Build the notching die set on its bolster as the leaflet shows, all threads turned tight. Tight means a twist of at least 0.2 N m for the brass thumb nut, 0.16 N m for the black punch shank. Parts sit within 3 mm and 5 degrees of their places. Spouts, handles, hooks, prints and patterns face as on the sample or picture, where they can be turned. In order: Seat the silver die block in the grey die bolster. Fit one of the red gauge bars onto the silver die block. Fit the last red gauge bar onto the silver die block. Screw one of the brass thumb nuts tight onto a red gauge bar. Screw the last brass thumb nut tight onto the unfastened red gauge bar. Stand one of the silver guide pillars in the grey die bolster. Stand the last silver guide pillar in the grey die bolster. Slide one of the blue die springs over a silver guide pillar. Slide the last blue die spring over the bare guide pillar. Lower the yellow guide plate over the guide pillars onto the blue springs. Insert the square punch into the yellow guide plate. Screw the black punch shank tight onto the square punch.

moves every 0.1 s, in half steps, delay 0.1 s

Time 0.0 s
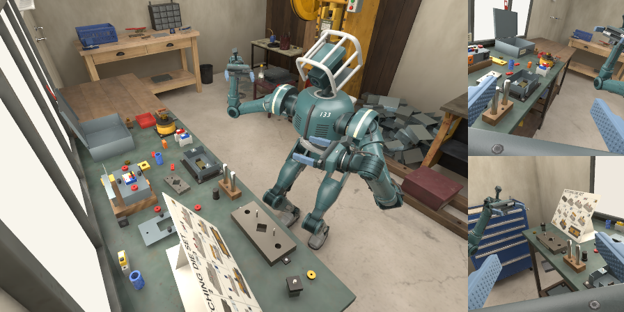C538 R503614539511507401401488488110e494685602 L553630425421507561561498579110e639684415

hold
R500496500 L500496500
R500486500e500486500 L500486500e500486500
R500474500e500474498 L500474500e500474500
R500464500e500464500 L500464500e500464500
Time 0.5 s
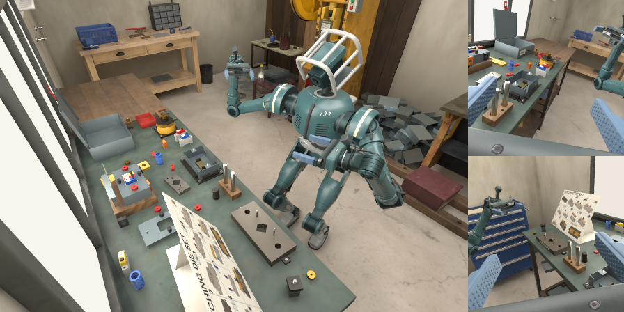C538 R503612539511507401401488488110e494683602 L553628425421507561561498579110e639683415

R500454500e499454504 L500454500e498456498
R500450500e499450506 L500450500e498452498
R500452500e498454502 L500454500e498454498
R500462500e500462498 L500460500e500460500
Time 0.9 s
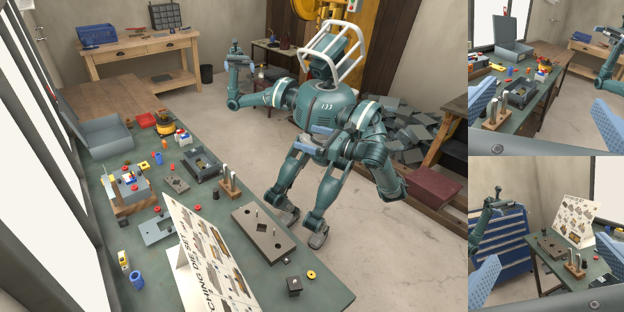C538 R503602539511508401401488488110e494673603 L553618425421507561561498579110e638673415

R500464500e500464498 L500462500e500462500
R500464500e500464500 L500464500e500464502
R500462500e500462500 L500462500e500462500
R500462500e500462500 L500462500e500462500
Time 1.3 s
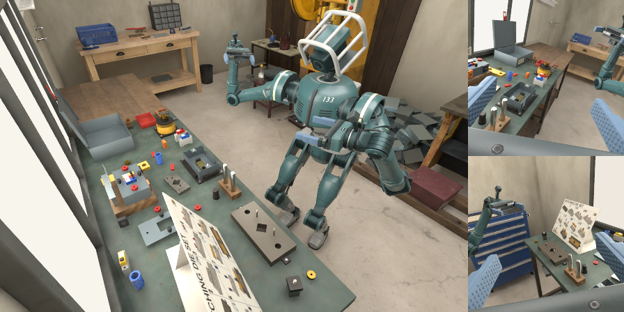C538 R503593539511508401401488488110e494664603 L553609425421507561561498579110e638664415

R500462500e500462500 L500462500e500462500
R500462500e500462500 L500462500e500462500
R500462500e500462500 L500462500e500462500
R500464500e500464500 L500464500e502462502
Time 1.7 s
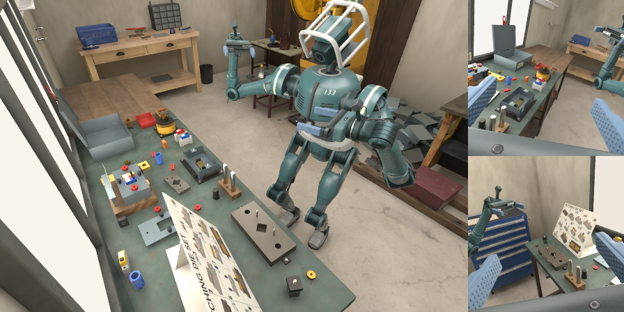C538 R503585539511508401401488488110e494656603 L553600425421507561561498579110e638656415

R500462500e500462500 L500462500e502462500
R500464500e500466498 L500466500e500464502
R500474500e502476491 L500476500e505470503
R500488500 L500488500
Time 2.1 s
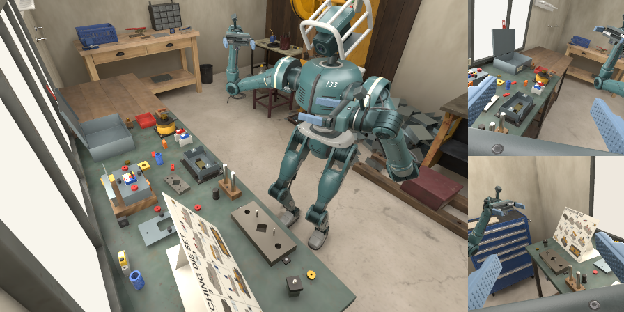C538 R503576539511508401401488488110e494648603 L553593425421507561561498579110e639648415

hold
hold
hold
hold
hold
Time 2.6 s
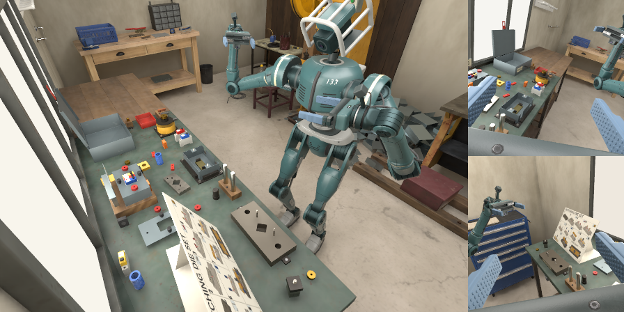C538 R503576539511507401401488488110e494646602 L553592425421507561561498579110e639646415

B505502501
B516505503
B530510506
B542514508
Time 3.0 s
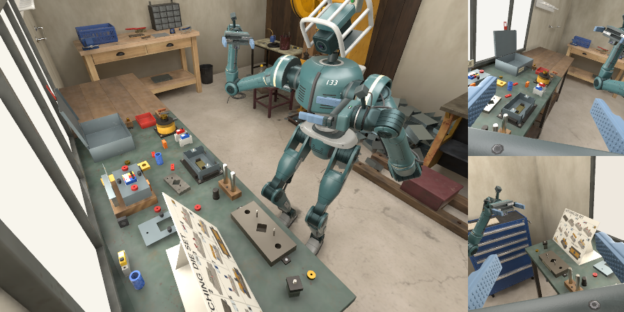C538 R501576535511507401401488488110e493646599 L552591421421507560560499580110e638646413

B550517509
B554518510
B554518510
B548516509
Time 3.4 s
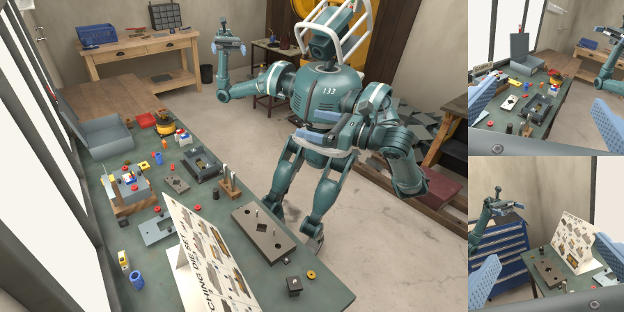C538 R491576510514507401402488485110e482646576 L545592398419507558558498581110e632646394

B539513508
B528509506
B514505503
hold
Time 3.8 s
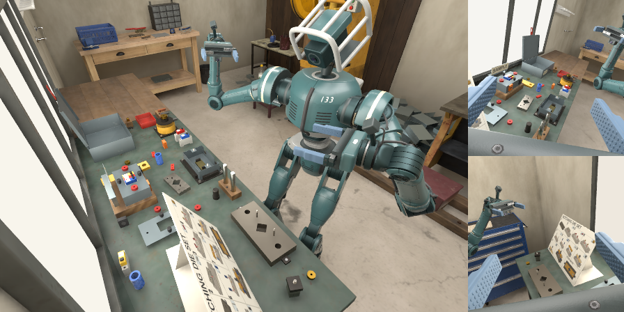C538 R484576492517508402402488483110e472646555 L541592381418507556556498583110e627646377

hold
hold
hold
hold
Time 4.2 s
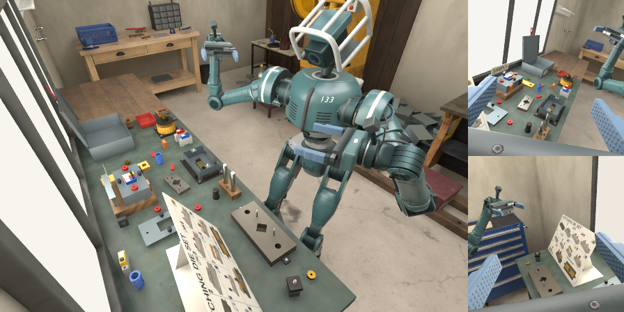C538 R484576493516507402402488483110e472646555 L541592381418507556556498583110e627646376

hold
hold
hold
R497502496502500498500
R495502493503500493500
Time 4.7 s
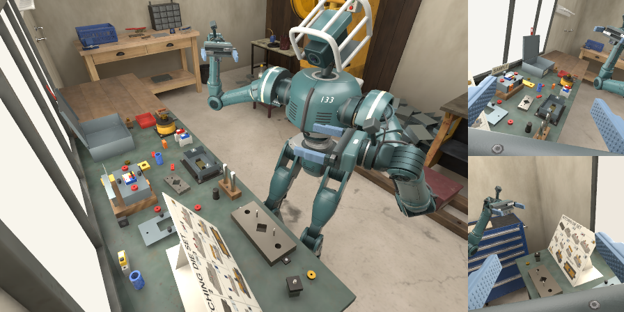C538 R484576492517508402402488483110e472646554 L541592381418507556556498583110e627646376

R490504490504500489500e497500492
R487506484505498485500e494500487
R484510479509498480500e494500487
R479512475510500478500e494498487
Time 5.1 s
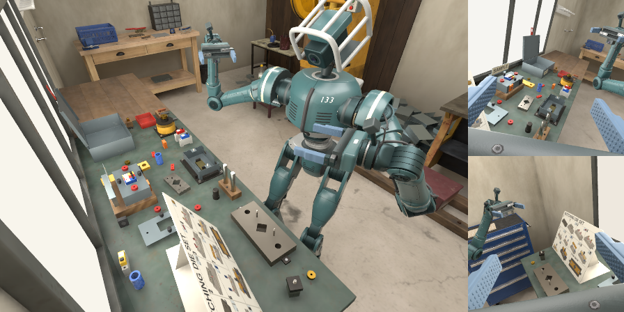C538 R482577489518510402402499481110e471646553 L541592381418507556556498583110e627646376

R478514471511500473500e493498483
R477518464515500471500e493500483
R474522458519500468500e490496479
R473526454520500464500e490496477
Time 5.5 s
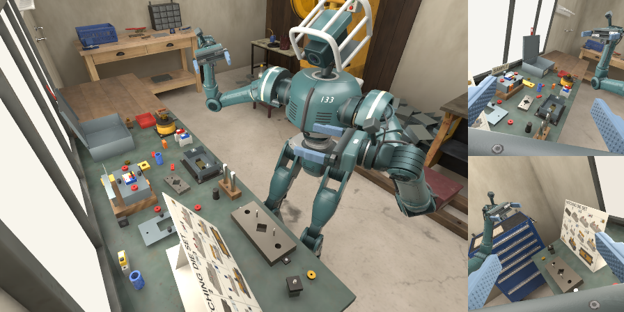C538 R477580482521516404404521482110e470646550 L541592381418507556556498583110e627645376

R474530450522502463500e489496476
R475534444526504463500e489494474
R477540439529506460500e489492472
R478546437531506460500e489492472
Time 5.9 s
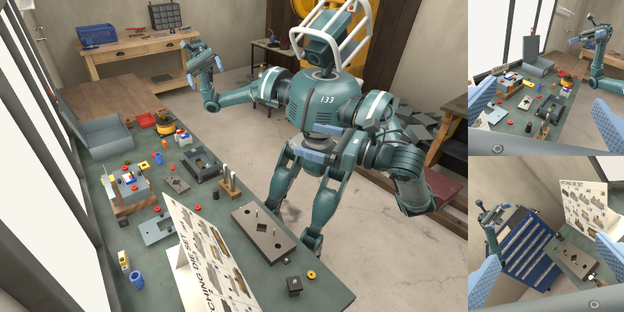C538 R471587470526526407414550491110e467644544 L541592381418507556556498583110e627645376

R480552435535508459500e489490472
R484558434537512461500e488484470
R486562433540514462500e490488467
R488568435542516464500
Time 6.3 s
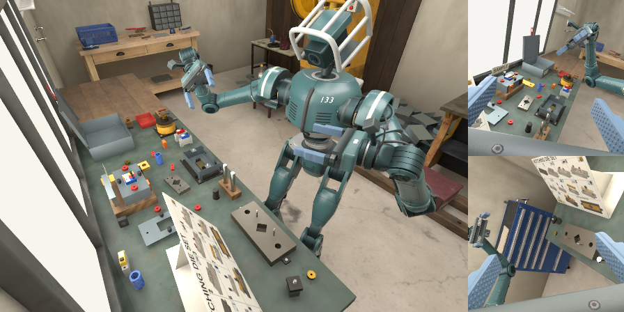C538 R467600456530543415434574514110e465642538 L541592381418507556556498583110e627646376

R488572437545520467500
R489576441548524471500e490478469
R490580447548526473500e491474471
R490582455549528477500e491474473
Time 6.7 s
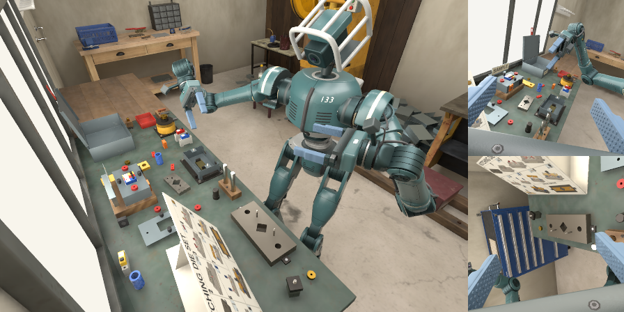C538 R465616442531563429458576549110e463638530 L541592381418507556556498583110e627645376

R487582464550532483500e493476471
R485582472548536487500e494476469
R480582479547538491500e495474472
R475578488546538496500e495472474
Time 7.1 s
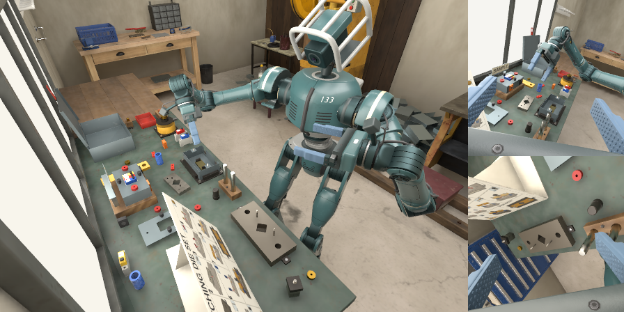C538 R462634435525583449484555582110e461633523 L541592381418507556556498583110e627645376

R471574497545540500500e496470476
R469568506542542505500e496468478
R464560513540542509500e498472480
R461554517537542512500e500474478
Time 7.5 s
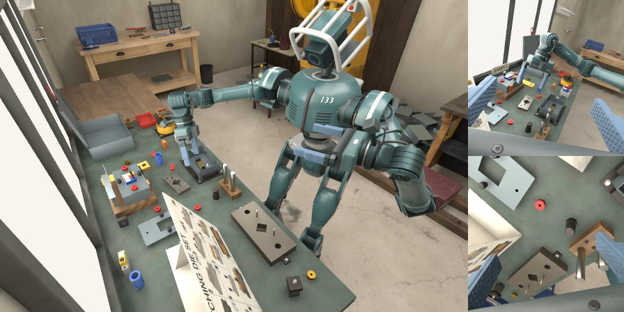C538 R455650434512596474513525596110e460626518 L541592381418507556556498583110e627646376

R457546522533540514500e499470486
R456538528530538517500e499474486
R455530531528538519500e501480486
R455524531524534520500e500474490
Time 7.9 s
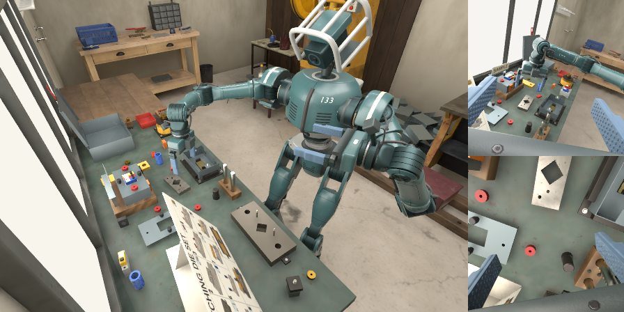C538 R445660440496600498541504591110e460620514 L541592381418507556556498583110e627646376

R457518532520532521500e499478492
R461512532518530519500e501482492 Le500500498
R463506529515526517500e502478489
R466504527513522516500e501484494
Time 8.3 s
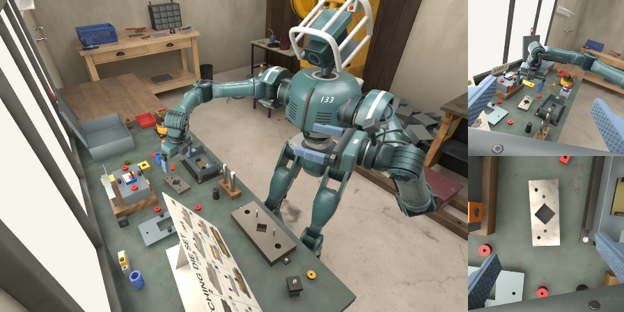C538 R436663447483597516561498579110e460615512 L541592381418507556556498583110e627645376

R471500522511518514500e502490498
R479500518508514513500e501488496
R484500515506510509500e501490496
R487498508503506506500e500496500
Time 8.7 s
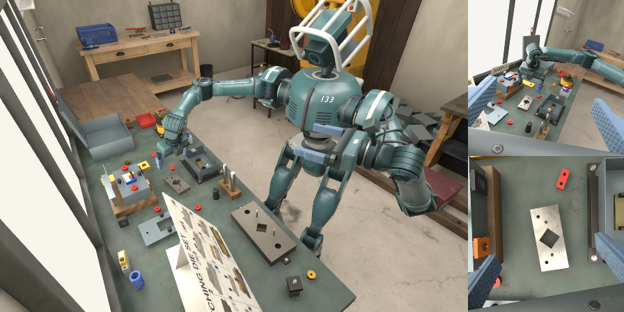C538 R430664451476594526571499570110e460612511 L541592381418507556556498583110e628645376

R495498505503504504500e500502500
Re500500500
hold
R500500498
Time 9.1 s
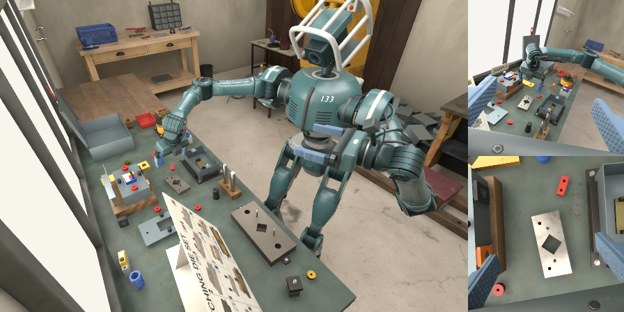C538 R429663452474593528573500568110e461612511 L541592381418507556556498583110e628645376

hold
R500504500500500500466
R500512502
R500526502
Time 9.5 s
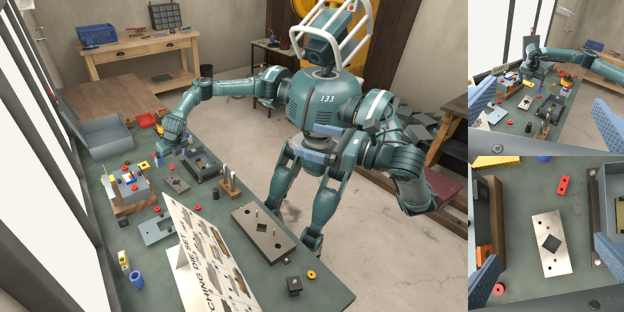C538 R429664452474593528573500568103e460612510 L541592381418507556556498583110e628645376

R498542500
R498554500
R500558500
R502552500
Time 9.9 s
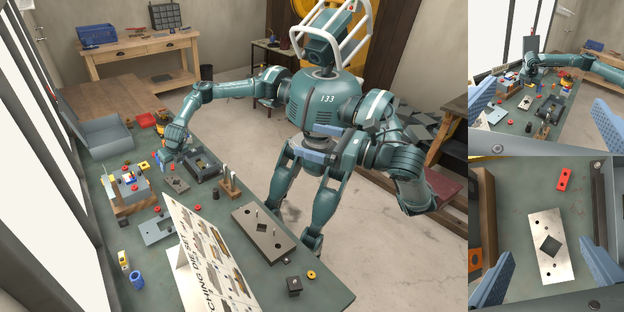C538 R429674453474593528573500568076e460616510 L541592381418507556556498583110e628645376

R502538500
R500522500
hold
hold
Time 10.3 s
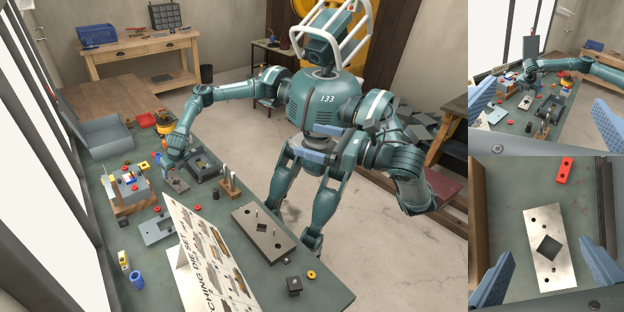C538 R429681453474593528573500568076e461619510 L541592381418507556556498583110e628645376

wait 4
R500500502
hold
hold
hold
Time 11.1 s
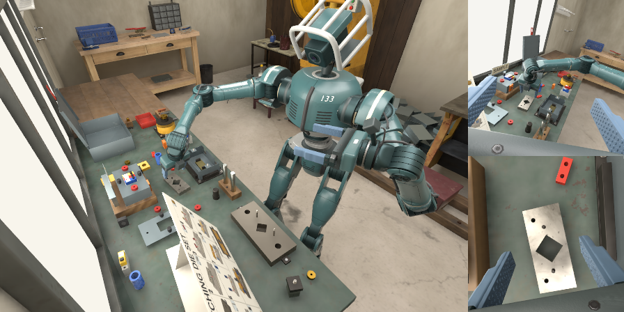C538 R429681453474593528573500568076e461620510 L541592381418507556556498583110e628645376

R500506500
R500514500
R500528498500498498500
R500538498
R500544500
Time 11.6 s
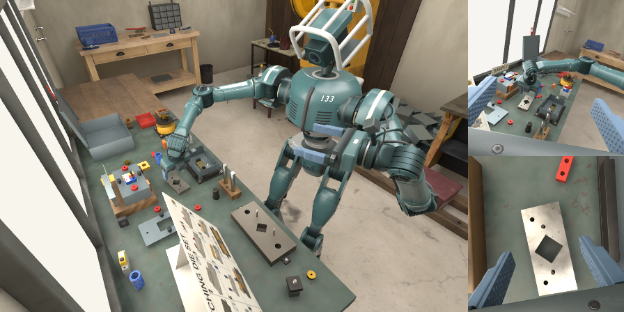C538 R429684453475593527573500569076e461621510 L541592381418507556556498583110e628645376

R500546500
R500540500
R500532500
R500522498
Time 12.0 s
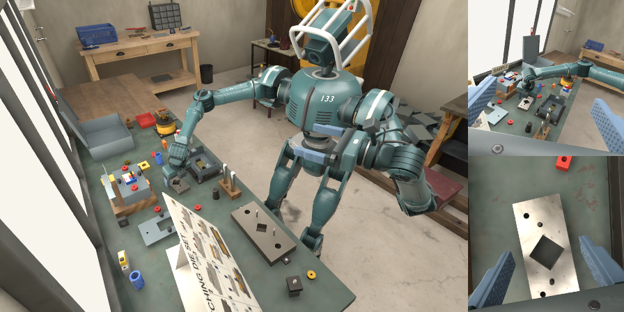C538 R429694453475593527573499569076e461625509 L541592381418507556556498583110e628645376

R500514500
R500506500
R500502500
hold
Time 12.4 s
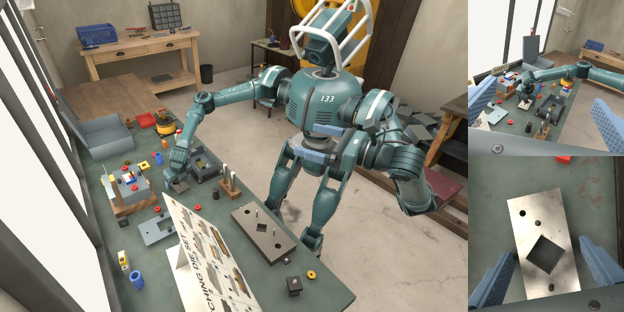C538 R429697453475593527573499569076e462627508 L541592381418507556556498583110e628645376

hold
R500500500500500500460
R500500500500500500460
R500500500500500500460
R500500500500500500460
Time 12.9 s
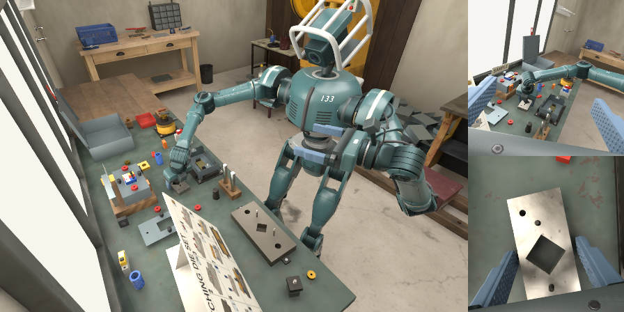C538 R429698452475593527573500569064e462627508 L541592381418507556556498583110e628645376

R500500500500500500490
R500500500500500500490
R500500500500500500490
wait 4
R500490500 L502504500499498496500
R500478500 L506510499501494492500
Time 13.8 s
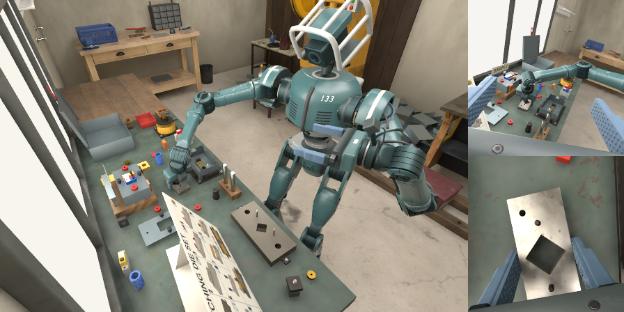C538 R429698453475593527573499569058e462627508 L541592381418508556556498583110e628645376

R503454495500496502500 L512514498500490490500
R512436490498488502500e493464507 L518518497499486486500
R525432481498478500500 L522526496500482480500
R530442476500470500500 L523534494502478475500
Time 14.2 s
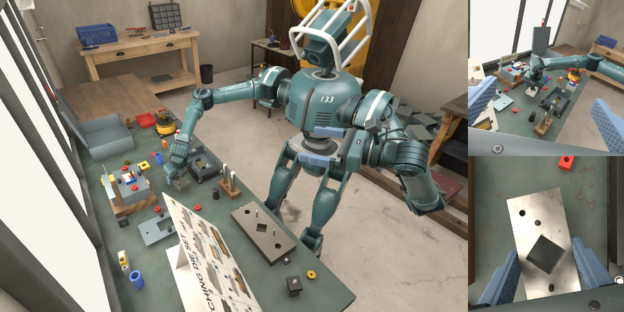C538 R431689451473593525568500573058e461623509 L543596380414516549548493587110e633644376

R535458471500464502500 L527536493501476473500
R537470469500464502500 L529538493501476471500
R537478469500464500500 L529538493501476471500
R537482469500462500500 L529538493501476471500
